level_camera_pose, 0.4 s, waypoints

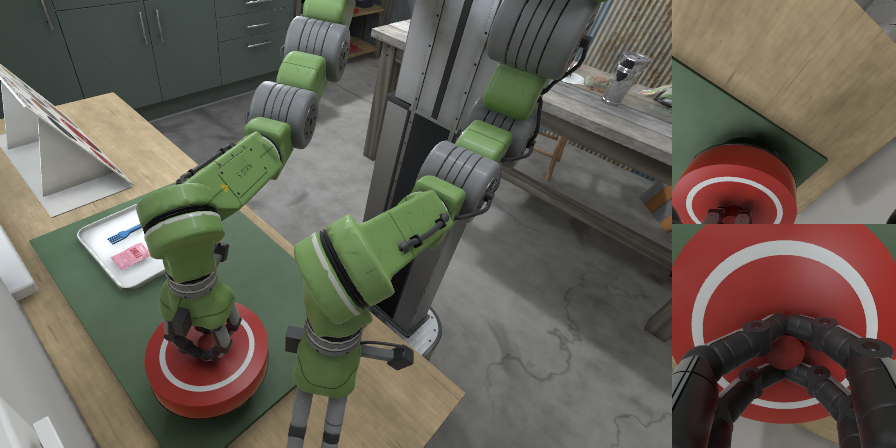R -136 571 331, 0 100 1, 98 0 -18, 0, tips 20 -3 146, 18 8 146, -18 6 145, -18 -6 145. L 37 521 237, 0 100 0, -15 0 -99, 126, tips 18 101 127, 18 -102 129, -18 -103 129, -18 102 129. Base. Camera 691, 7 68 73, 99 -11 0
R466643333500600501598500482000t500500500i500500500m500500500r500500500 L509630309500600500485500401126t500500500i500500500m500500500r500500500 B500500500

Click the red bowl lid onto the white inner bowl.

R466639333500600500598500482000t499511495i500484493m500488493r500511494 L509630310500600500485500401126
